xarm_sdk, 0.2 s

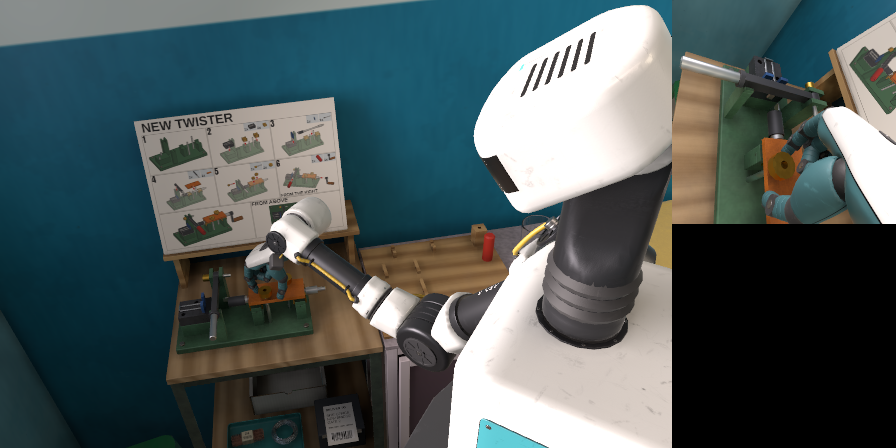R 605 -258 110, -1 0 -100, 98 20 -1, 24, tips 15 22 124, 14 78 126, 6 44 74, -10 40 66, -22 39 59. Base. Camera -39 363 911, 48 -65 -59, -83 -55 -7
arm.set_servo_cartesian([604.7, -257.7, 109.7, -179.5, -0.2, 101.7])
arm.set_gripper_position(214)
arm.move_thumb(15.1, 21.7, 124.4)
arm.move_index(14.2, 78.0, 125.6)
arm.move_middle(6.2, 43.9, 74.2)
arm.move_ring(-10.0, 40.1, 66.0)
arm.move_little(-21.6, 39.0, 59.0)
base.move(0.0, 0.0, 0.0)

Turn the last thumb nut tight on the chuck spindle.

arm.set_servo_cartesian([602.4, -268.9, 110.6, -179.7, -0.2, 101.6])
arm.set_gripper_position(200)
arm.move_thumb(15.2, 21.6, 124.5)
arm.move_index(14.2, 73.0, 125.6)
arm.move_middle(6.0, 43.9, 73.7)
arm.move_ring(-10.1, 40.1, 65.6)
arm.move_little(-21.3, 39.1, 59.1)
base.move(0.0, -0.1, 0.0)
